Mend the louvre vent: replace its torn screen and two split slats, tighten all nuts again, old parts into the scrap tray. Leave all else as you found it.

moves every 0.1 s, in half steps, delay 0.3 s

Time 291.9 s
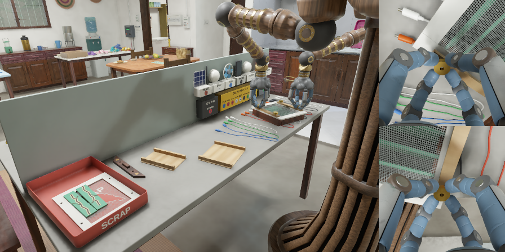C524 R664633619500600500600500496021t500480678i520500678m500521678r479500678e760525631 L604633629500600500593500536021t500521678i521500678m500480678r479501678e542501570

R498500496500572500500 L501500497500568500500
R498500496500588500500 L500500496500582500500e475558490
R498500496500598500500 L498500496500590500500e461576479
R498500496499602498500 L498500496500594500500
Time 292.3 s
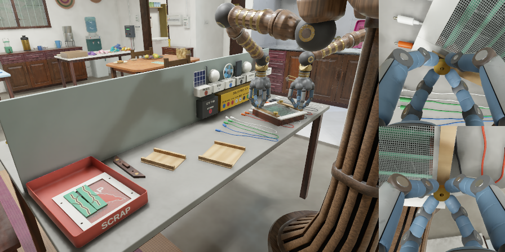C524 R664633619500600500596500473021t500480678i520500678m500520678r479500678e761528630 L604633629500600500599500514021t500521678i521500678m500480678r479501678e542502570

R498500496500602500500 L500500496500596500500e497518499
R499500498500602500500 L500500496500596500500
R499500498500602500500 L499500498500596500500e500506500
R498500496501602497500e504552485 L498500496500596500500
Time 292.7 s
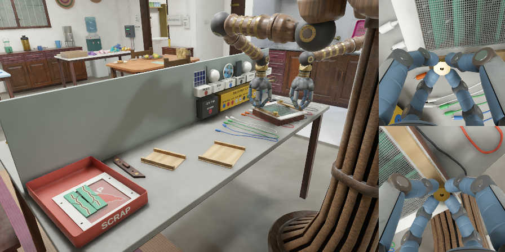C524 R664633619500600499556500417021t500480678i520500678m500520678r479500678e765538627 L604633629500600500587500450021t500521678i521500678m500480678r479501678e536512567

R498500496501604497500 L498500496500594500500t500495498i494501497m500508496r504500499
R499500498500604500500 L498500496500594500500e501512502
R499500498500602500500 L498500496500596500500e500504500
R499500498500600500500 L498500496500596500500
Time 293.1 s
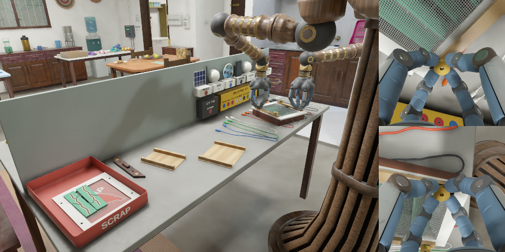C524 R664633619500600500483500402021t500480678i520500678m500520678r479500678e767549623 L604633629500600500532500405021t500521678i521500678m500480678r479501678e536512567

R499500498502600499500 L499500498500596500500e500506500
R498500496502602499500m498493496 L499500498500596500500
R499500498500602500500e489558470 L498500496500594500500e504506503
R499500498500602500500 L498500496500594500500
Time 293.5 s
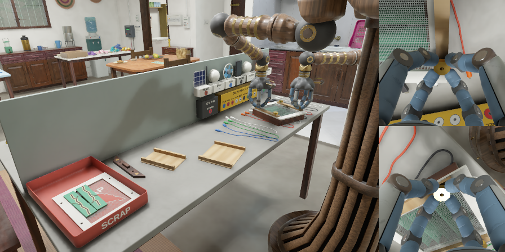C524 R664633619499600499419499442021t500480678i520500678m500521678r479500678e768562617 L604633629500600500461500408021t500520678i521500678m500480678r479500678e536513567

R499500498500602500500 L499500498501596502500e504502503
R499500498500600500500 L499500498500596500500
R499500498500600500500 L499500498500596500500e500502500
R499500498501602497500 L499500498500596500500
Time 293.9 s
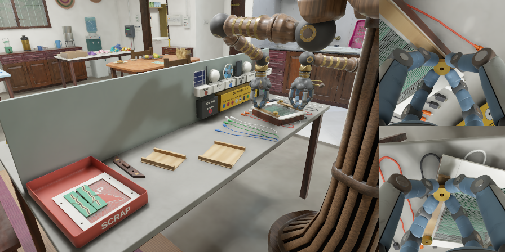C524 R664633619499600500401499515021t500480678i520500678m500521678r479500678e767575610 L604633629500600500410500456021t500521678i520500678m500480678r479500678e536514566

R499500498501602497500 L499500498500596500500e504506504
R499500498500600500500 L499500498500594500500
R501500497500596500500e469554460 L499500498502590499500e501504502
R501500497502594499500e480532483 L499498498502588499500
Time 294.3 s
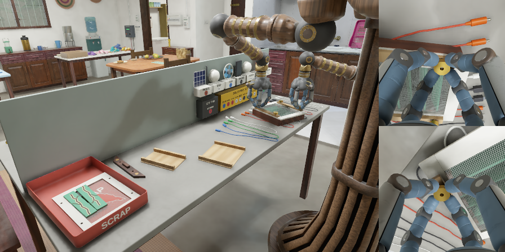C524 R664633619500600500440500580021t500480678i520500678m500521678r479500678e763590601 L604633629500600500404500528021t500521678i520500678m500480678r479500678e536514567

R499500498502594499500e491508500 L499498498500588500500
R501500497502594499500e497496504 L499500498500588500500
R501498497500592500500e498496505 L499500498500588500500
R501498497500592500500e498496505 L499498498501588502500
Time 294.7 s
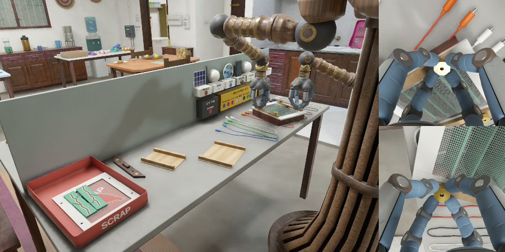C524 R664633619500600500509500600021t500480678i520500678m500521678r479500678e757601592 L604633629501600500444500583021t500521678i520500678m500480678r479501678e535514566

R501500497500592500500e498496505 L499498498503588501500
R501500497500588500500e500496504 L499500498502582499500m502508496
R500498496500580500500e500496504 L499500498500576500500
R500498496500564500500m500493497e498496505 L499498498500562500500
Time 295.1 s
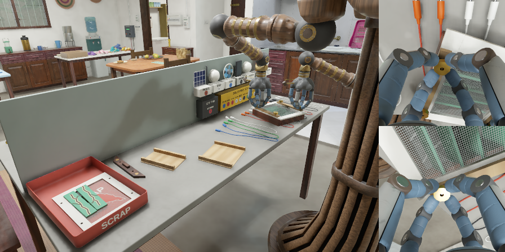C524 R664633619500600500572500569021t500480678i520500678m500521678r479500678e757601592 L604633629500600500507500600021t500521678i520500678m499480678r479501678e536514567

R500500496500546500500e498496505 L499498498500544500500
R500498496500526500500 L499500498500524500500
hold
L499498498500502500500
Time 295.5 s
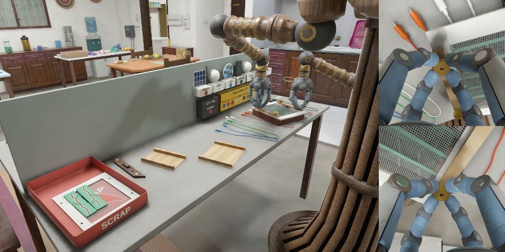C524 R664633619500600500599500517021t500480678i520500678m500520677r479500678e757600593 L604633629500600500559500580021t500521678i520500678m500480678r479500678e536514566

hold
hold
Ri495501498m499494497r505499498 L499500498500498500500i496501498m501506497
Rt500501499i498500499m500498499r502500499 Lt500498499i498500499m500503499r502500499
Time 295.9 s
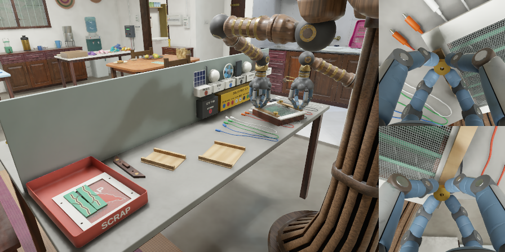C524 R664633619500600500600500505021t500479678i520500678m500520678r480500678e757601592 L604633629500600500568500573021t500521678i520500678m500480678r479501678e536514566

R498498496500496500500t500499500i501500500m500501500r499500500e505484515 L499498498500496500500t500501500i501500500m500499500r499500500
R498496496500492500500t500499500e512468530 L499498498500494500500i501500500m500499500
R499496498500476500500t500498500i501500500m500502500r498500500e520454539 L501498497500478500500t500502500i502500500m500498500r498500500
R499496498500456500500t500498500i502500500m500502500r497500500 L501498497500460500500t500502500i502500500m500498500r498500500
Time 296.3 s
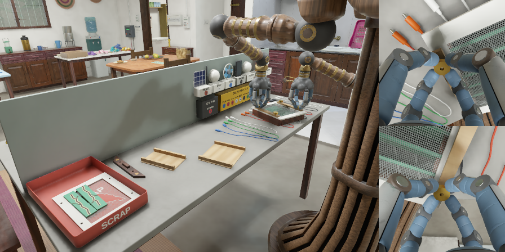C524 R664633619500600500600500505022t500479678i521499678m500520678r479500678e757601592 L604633629500600499568500574021t500521678i521501678m500480678r479500678e536514566

R499496498500432500500t500496500i505500500m500504500r495500500e520450539 L501496497501440502500t500505500i505500500m500495500r495500500e501502502
R498496496500412500500t500495500i505500500m500505500r495500500 L498498496501420502500t500505500i505500500m500495500r495500500e504498503
R501496497500402500500i504500500r496500501 L501498497502410499500m500495500r496500500
R501498497500400500500t500498501m500503501e519434542 L501498497502406499500i503500500e500504500
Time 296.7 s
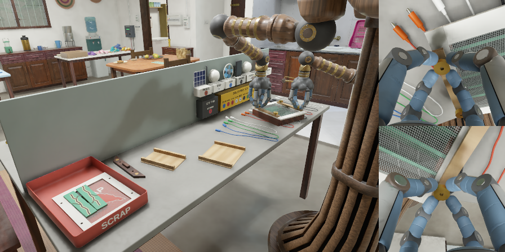C524 R664633619500600500597500523027t500477678i523500679m500523678r477500678e761593599 L604633629500600499554501584026t500523679i523501678m500477679r477500679e536514567

R499498498498400501500 L498498496500406500500t500501500i502499500
R499498498498400501500i501500500 L498498496500408500500i501499500e504500503
R499498498498400501500r499500500e508438534 L498500496500408500500i501500501
R499498498500400500500 L501498497500406500500
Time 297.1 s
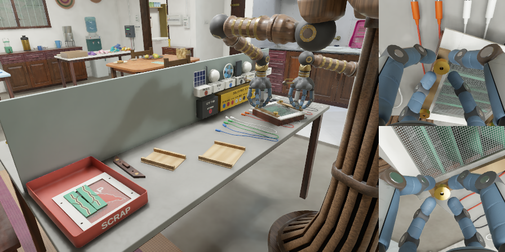C524 R664633619501600501559499581036t500472678i528500679m500527678r472500678e765579608 L604633629500600500492500600036t500528679i527501678m500472678r472500679e535514566

R499498498500400500500e502438530 L501498497500408500500e501508502
R498498496498408501500 L498500496500414500500
R499496498500416500500 L499498498500420500500e504500503
R501498497500414500500e498472514 L499500498500420500500
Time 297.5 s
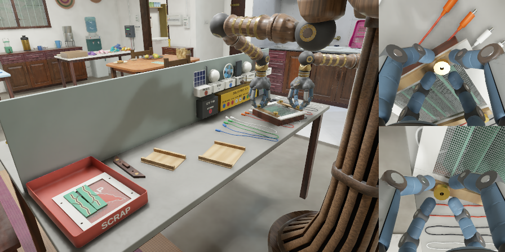C524 R664633619500600501487499599037t500472679i528500679m500528679r471500679e767565616 L604633629500600500429500571037t500529679i529500679m500471678r472500679e536513567

R499498498500408500500 L499498498500416500500
R499498498500402500500 L501498497500410500500e500504500
R499498498500400500500 L500498496500408500500
R498498496500400500500e490446521 L498498496500408500500e503502501
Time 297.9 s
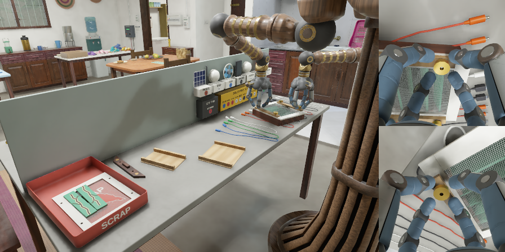C524 R664633619500600500427500569037t500472679i529500679m500528679r471500679e767556621 L604633629500600500401500515037t500529679i529500679m500471678r472500679e536513567

R499498498500400500500 L499498498500406500500
R499498498500400500500 L499498498500406500500e504500503
R500500496500400500500 L501500497500406500500
R499498498500400500500e484450517 L499498498502408499500e501502502
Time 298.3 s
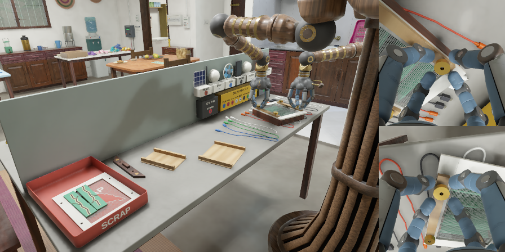C524 R664633619500600500400500501037t500472679i529500679m500528679r471500679e766545625 L604633629500600500414500449037t500529679i529500679m500471678r472500679e536513567

R499496498500400500500 L498498496502408499500
R499498498500400500500 L498498496500406500500e504502503
R500498496500398500500 L501500497500406500500
R501498497500398500500 L500498500500408500500e504500503
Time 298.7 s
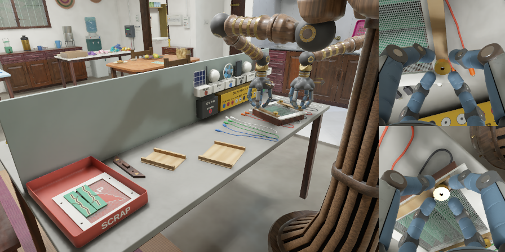C524 R664633619500600500427500432037t500472679i529500679m500528679r471500679e763534628 L604633629500600500468500405037t500529679i529500679m500471678r472500679e536513567

R499498498500400500500 L499498498500408500500
R499498498500402500500e476458510 L498498496500408500500e500500500
R498498496500404500500 L498498496502410499500
R498498496500404500500 L499498498502412499500e500500500
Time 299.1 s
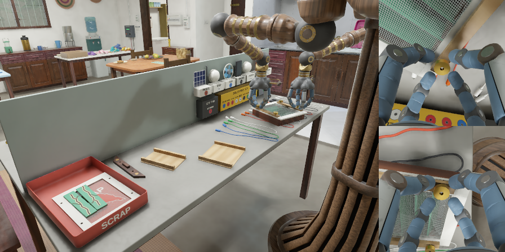C524 R664633619500600500495500400037t500472679i529500679m500528679r471500679e760524631 L604633629500600500538500407037t500529679i529500679m500471678r472500679e536512567

R499498498500404500500 L500500496500412500500
R499498498500404500500e477464507 L499498498500412500500e504504504
R501498497500404500500 L499500498500410500500
R499498498500410500500 L498500496500416500500e504502503
